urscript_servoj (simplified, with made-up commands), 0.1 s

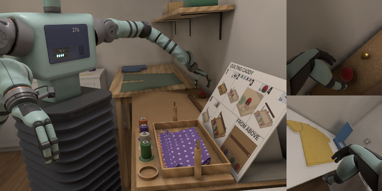R joints 2 22 8 140 42 -109 57, 400 -333 195, 25 -8 -97, 93 -26 26, 45, tips 13 10 105, 18 68 105, 3 68 105. L joints -3 92 -34 74 75 -23 56, 331 711 72, 0 0 -100, -75 -66 0, 59, tips 13 -4 105, 18 -75 105, 4 -75 105. Torso joints 310. Base. Camera 793 -541 424, -56 78 -29, 82 57 -7
right: servoj([0.0374, 0.3885, 0.1433, 2.4354, 0.7333, -1.8941, 0.9945])
right: rq_move(112)
right: set_thumb([0.013, 0.010, 0.105])
right: set_index([0.018, 0.068, 0.105])
right: set_middle([0.003, 0.068, 0.105])
left: servoj([-0.0481, 1.6004, -0.5976, 1.2978, 1.3046, -0.4027, 0.9739])
left: rq_move(68)
left: set_thumb([0.013, -0.004, 0.105])
left: set_index([0.018, -0.075, 0.105])
left: set_middle([0.004, -0.075, 0.105])
set_torso([0.310])
set_base([0.000, 0.000, 0.0000])

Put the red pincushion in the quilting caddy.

left: servoj([-0.0189, 1.5449, -0.6033, 1.2591, 1.2719, -0.4129, 0.9652])
left: rq_move(67)
left: set_thumb([0.013, -0.003, 0.105])
set_base([0.000, 0.000, -0.0003])
